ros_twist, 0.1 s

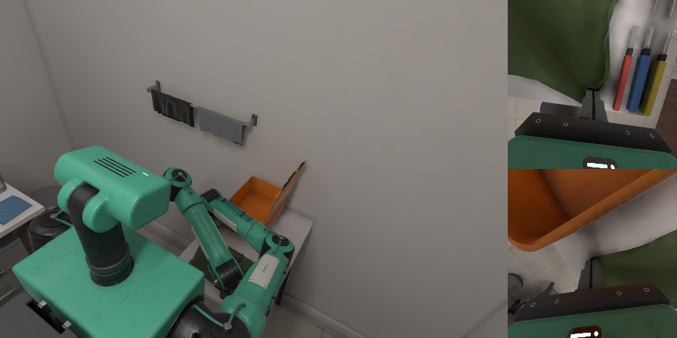R 580 132 17, 5 -1 -100, -32 -95 -1, 2. L 377 -110 23, 21 1 -98, 1 -100 -1, 3. Base. Camera -135 -372 1063, 72 34 -61, 49 -86 10

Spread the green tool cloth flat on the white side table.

right_twist: {linear: {x: 0.005, y: 0.003, z: -0.002}, angular: {x: 0.02, y: -0.07, z: 0.00}}
right_gripper: {position: 0.012}
left_twist: {linear: {x: -0.003, y: 0.000, z: -0.003}, angular: {x: -0.03, y: 0.08, z: -0.02}}
left_gripper: {position: 0.013}
cmd_vel: {linear: {x: 0.000, y: 0.000}, angular: {z: 0.00}}
